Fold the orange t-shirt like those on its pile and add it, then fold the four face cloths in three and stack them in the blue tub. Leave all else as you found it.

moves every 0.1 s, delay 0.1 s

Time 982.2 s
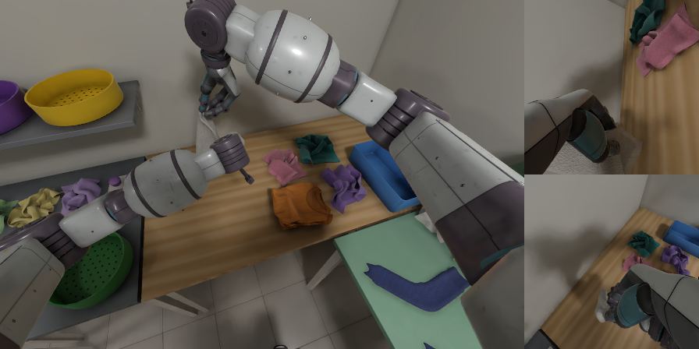C551 R458587387436576498567558546000t522551654i530568656m506562655e576569344 L462639386441575529461505408011t521459654i529429655m506428655e385609290 E493551

Lt500494499i500507499m500506499
Lt500494500i500508499m500506500
Lt500494500m500506500
Lm500505500
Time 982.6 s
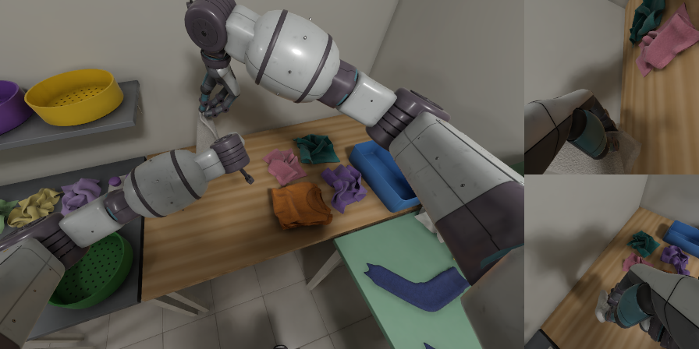C551 R458587387436576498567558546000t522551654i530568656m506562655e576569344 L462639386441575529461505408000t521455654i530435656m506435655e385609290 E493551

Lt501485495i500512496m500505497
Lt503471489i499521492m501510495
Lt505461482i498528487m501513493
hold
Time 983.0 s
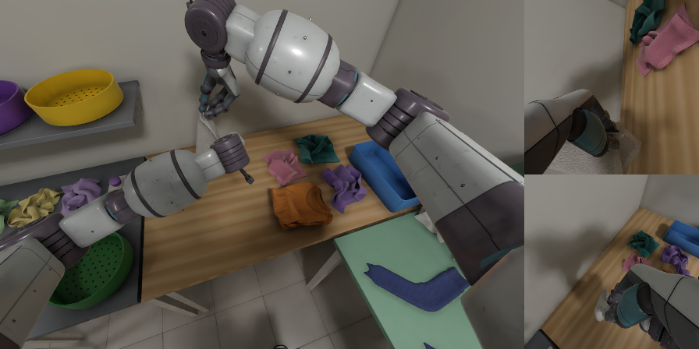C551 R458587387436576498567558546000t522551654i530568656m506562655e576569344 L462639386441575529461505408000t522454654i533437655m506438654e385609290 E493551

Lt504462483i495525488
Li497526488
hold
hold
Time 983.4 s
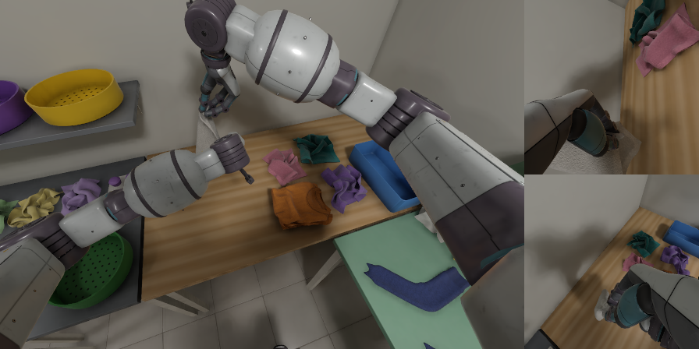C551 R458587387436576498567558546000t522551654i530568656m506562655e576569344 L462639386441575529461505408000t521453654i531437655m505439654e385609290 E493551

hold
hold
hold
hold
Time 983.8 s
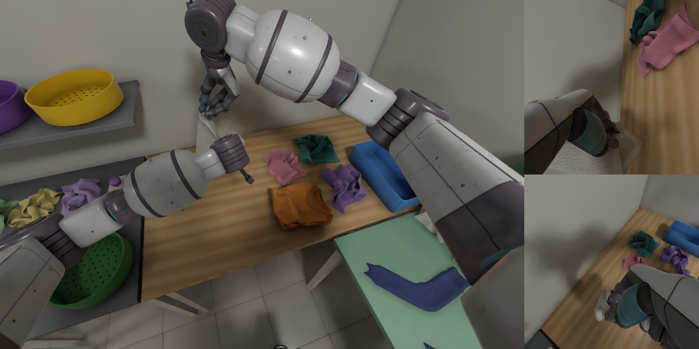C551 R458587387436576498567558546000t522551654i530568656m506562655e576569344 L462639386441575529461505408000t521453654i530437655m505439654e385609290 E493551

hold
hold
hold
hold
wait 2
